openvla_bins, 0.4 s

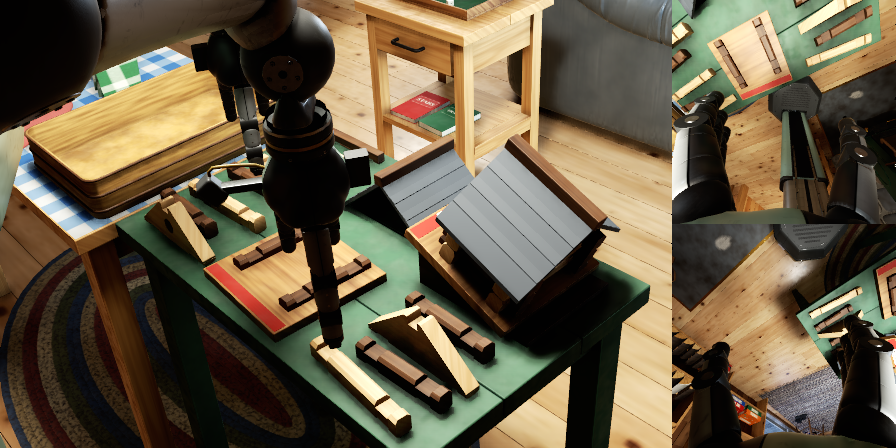R -15 53 844, 10 81 57, -16 -56 82, 126, tips 0 -75 145, 23 74 147, 0 74 147, -23 74 147. L -111 -118 1149, 10 81 57, 16 56 -82, 126, tips 0 76 145, 23 -74 147, 0 -74 147, -23 -74 147. Base. Camera 1680, -10 -82 -57

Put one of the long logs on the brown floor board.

129 126 131 128 128 128 255 128 128 128 128 128 128 128 128 128 128 128 128 129 127 131 128 128 128 255 128 128 128 128 128 128 128 128 128 128 128 128 128 129 129
